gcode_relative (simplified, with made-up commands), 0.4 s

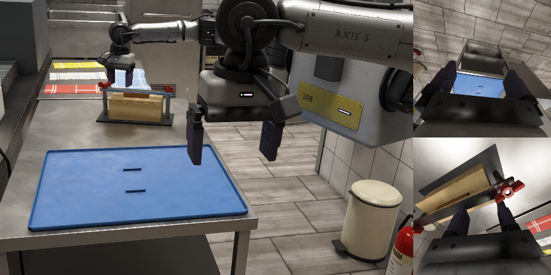R 337 -735 984, 1 0 -100, 66 -75 0, 56. L 592 269 1179, 1 -2 -100, 95 -31 1, 94. Base. Camera 922 684 1415, -52 -76 -39, -84 55 6

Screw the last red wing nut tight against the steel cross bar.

T1 G91 G1 X39.5 Y36.0 Z-0.2 A0.0 B0.0 C0.0 S55.7
